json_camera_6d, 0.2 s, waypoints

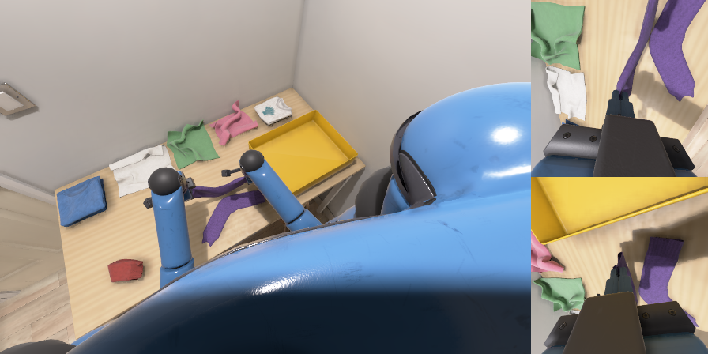R -72 -8 847, -13 18 98, 41 91 -11, 4. L -285 51 736, -13 17 98, 41 91 -10, 4. Base. Camera 851, 0 -45 -89
{"right": {"position": [-0.072, -0.008, 0.847], "rotation": [0.903, -0.383, 0.194, 0.407, 0.907, -0.108], "gripper": 0.004}, "left": {"position": [-0.285, 0.051, 0.736], "rotation": [0.902, -0.387, 0.192, 0.411, 0.906, -0.104], "gripper": 0.004}, "base": [0.000, 0.000, 0.000]}

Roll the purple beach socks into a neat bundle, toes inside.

{"right": {"position": [-0.066, -0.004, 0.855], "rotation": [0.903, -0.383, 0.194, 0.407, 0.907, -0.108], "gripper": 0.006}, "left": {"position": [-0.281, 0.057, 0.743], "rotation": [0.902, -0.387, 0.192, 0.411, 0.906, -0.104], "gripper": 0.006}, "base": [0.000, 0.000, 0.000]}
